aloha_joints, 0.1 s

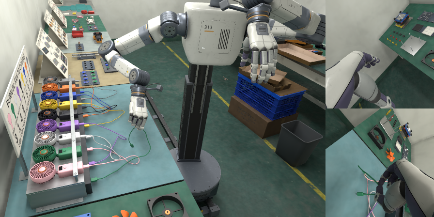R joints -19 61 -1 128 28 -60 19, 423 -367 133, 8 -26 -96, 96 28 1, 0, tips 18 40 106, 19 53 108, 6 45 65, -10 42 58, -22 41 52. L joints 104 12 -74 81 66 -97 64, 607 -15 498, 0 0 -100, -100 0 0, 96, tips 15 12 123, 21 -106 124, 4 -106 125, -13 -107 122, -28 -104 102. Torso joints 792. Base. Camera 1285 -321 791, -84 6 -54, 4 100 5
[1.808, 0.215, -1.289, 1.417, 1.146, -1.685, 1.122, 1.00, 0.015, 0.012, 0.123, 0.021, -0.106, 0.124, 0.004, -0.106, 0.125, -0.013, -0.107, 0.122, -0.028, -0.104, 0.102, -0.331, 1.067, -0.023, 2.242, 0.493, -1.044, 0.335, 0.00, 0.018, 0.040, 0.106, 0.019, 0.053, 0.108, 0.006, 0.045, 0.065, -0.010, 0.042, 0.058, -0.022, 0.041, 0.052, 0.792, 0.000, 0.000, 0.000]

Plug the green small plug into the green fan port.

[1.808, 0.214, -1.289, 1.417, 1.146, -1.684, 1.122, 1.00, 0.015, 0.012, 0.123, 0.021, -0.106, 0.124, 0.004, -0.106, 0.125, -0.013, -0.107, 0.122, -0.028, -0.104, 0.102, -0.301, 1.057, -0.046, 2.264, 0.485, -1.082, 0.347, 0.00, 0.018, 0.044, 0.104, 0.019, 0.050, 0.106, 0.006, 0.045, 0.065, -0.010, 0.042, 0.058, -0.022, 0.041, 0.052, 0.792, 0.000, 0.000, 0.000]
